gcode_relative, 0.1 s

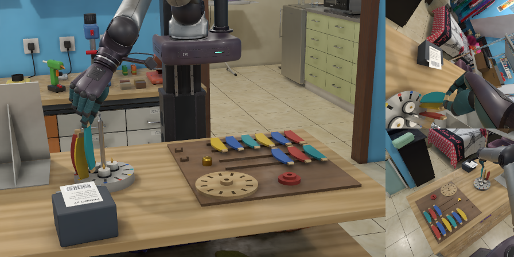R 673 -383 183, -18 -29 -94, 86 -52 0, 4, tips 15 32 125, 16 59 126, 7 45 64, -10 42 58, -22 41 53. Base. Camera 1966 -395 561, -93 20 -30, 21 98 -3

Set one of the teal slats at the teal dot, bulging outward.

G91 G1 X-0.1 Y0.3 Z-1.9 A-0.4 B-0.3 C0.0 S0.0
